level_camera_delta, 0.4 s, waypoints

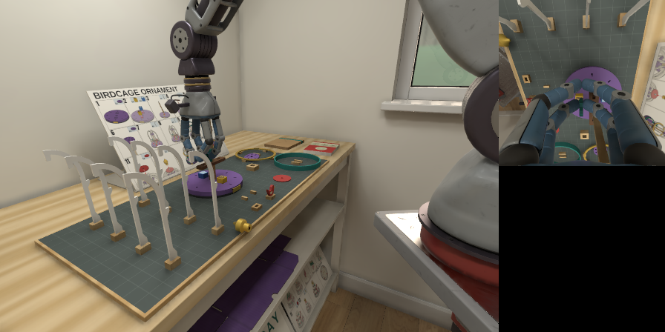R -117 188 640, 0 100 -2, -83 1 56, 0, tips 19 -6 146, 18 7 146, -18 8 147, -18 -11 147. Base. Camera 1105, -1 33 95, 100 2 0

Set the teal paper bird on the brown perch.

R481509517501501501500t500503500i500497499m500494498r500506498 B500500500
